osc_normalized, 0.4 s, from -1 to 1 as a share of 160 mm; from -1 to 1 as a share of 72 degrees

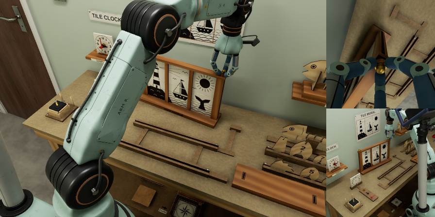R 532 -208 262, 0 1 -100, -100 8 0, 15, tips 0 -15 146, 13 9 146, -14 7 147. Base. Camera -248 -314 754, 68 31 -66, 40 -91 -1

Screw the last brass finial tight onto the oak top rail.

[0.000, 0.000, 0.000, 0.001, 0.002, -0.041, 0.63, 0.000, -0.048, 0.008, 0.047, 0.025, 0.012, -0.049, 0.026, 0.008, 0.000, 0.000, 0.000]
